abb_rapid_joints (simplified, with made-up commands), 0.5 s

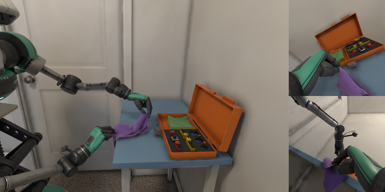R joints 32 30 -68 83 -128 -45 163, 519 28 771, 74 62 -28, 22 17 96, 0, tips 15 37 126, 24 49 125, 8 49 127, -10 43 56, -22 42 51. L joints 55 23 -49 85 11 -54 56, 692 64 841, 35 -20 -92, -94 -6 -34, 0, tips 15 -42 125, 24 -51 126, 6 -48 126, -10 -43 56, -22 -42 51. Torso joints 202. Base. Camera 581 -645 1175, 12 94 -31, 99 -12 3
T_ROB_R: MoveAbsJ [32.4,30.3,-68.1,83.0,-128.0,-45.4,163.5], v10, fine, tool0;
T_ROB_R: g_MoveTo 0.0;
T_ROB_R: Set_thumb [15.2,36.7,125.5];
T_ROB_R: Set_index [24.1,48.7,125.2];
T_ROB_R: Set_middle [7.9,48.8,126.7];
T_ROB_R: Set_ring [-10.0,42.7,55.9];
T_ROB_R: Set_little [-21.8,41.7,50.6];
T_ROB_L: MoveAbsJ [55.5,22.7,-49.0,84.8,11.1,-54.4,56.4], v10, fine, tool0;
T_ROB_L: g_MoveTo 0.0;
T_ROB_L: Set_thumb [15.3,-42.1,125.5];
T_ROB_L: Set_index [23.7,-50.7,125.9];
T_ROB_L: Set_middle [6.5,-48.0,126.4];
T_ROB_L: Set_ring [-10.5,-42.9,55.8];
T_ROB_L: Set_little [-22.0,-42.0,50.9];
Set_torso [202.1];
Set_base [0.0,0.0,0.0];

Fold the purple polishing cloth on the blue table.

T_ROB_R: MoveAbsJ [32.4,30.5,-68.2,83.0,-128.1,-45.6,163.5], v10, fine, tool0;
T_ROB_R: g_MoveTo 0.2;
T_ROB_R: Set_thumb [16.0,51.5,120.8];
T_ROB_R: Set_index [22.5,43.8,123.5];
T_ROB_R: Set_middle [6.0,41.5,122.9];
T_ROB_R: Set_ring [-10.2,43.0,55.9];
T_ROB_R: Set_little [-21.4,41.8,50.4];
T_ROB_L: Set_thumb [16.5,-56.3,120.8];
T_ROB_L: Set_index [21.8,-43.9,123.9];
T_ROB_L: Set_middle [5.6,-41.7,122.9];
T_ROB_L: Set_ring [-10.2,-42.6,56.0];
T_ROB_L: Set_little [-21.4,-41.3,51.1];
Set_base [-0.2,0.0,0.0];
